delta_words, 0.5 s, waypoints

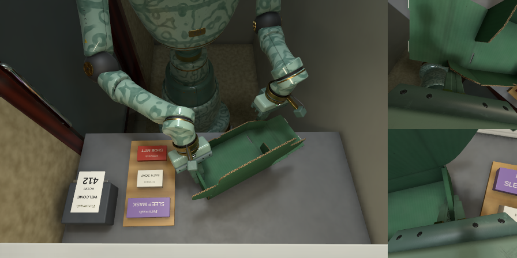R -3 707 182, 23 87 -44, -89 0 -46, 9. L 204 710 375, -16 98 -14, -86 -21 -46, 0. Base. Camera 1597, -2 90 44, 100 2 0

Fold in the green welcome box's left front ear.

R right 1 down 3 away 1 tipaway 0 close 9 L left 28 near 60 tipaway 0 B500500500
